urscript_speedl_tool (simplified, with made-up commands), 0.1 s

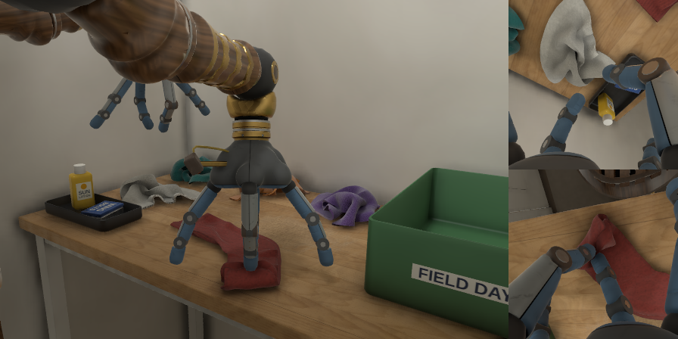R -6 293 608, -1 97 -23, 4 23 97, 0, tips 0 -9 181, 116 0 177, 0 9 183, -116 0 177. L -231 140 993, 0 100 0, 69 1 -72, 41, tips 0 30 179, 146 0 158, 0 -30 179, -144 0 160. Base. Camera 339, 0 25 97, 100 0 0

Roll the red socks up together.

right: speedl(in_tool([-0.002, 0.025, 0.012, 0.21, 0.08, -0.03]), a=5)
right: rq_move(255)
right: set_thumb([0.000, 0.000, 0.000])
right: set_index([0.000, 0.000, 0.000])
right: set_middle([0.000, 0.000, 0.000])
right: set_ring([0.000, 0.000, 0.000])
left: speedl(in_tool([0.000, 0.000, 0.000, 0.00, 0.00, 0.00]), a=5)
left: rq_move(202)
left: set_thumb([0.000, 0.000, 0.000])
left: set_index([0.000, 0.000, 0.000])
left: set_middle([0.000, 0.000, 0.000])
left: set_ring([0.000, 0.000, 0.000])
set_base([0.000, 0.000, 0.00])
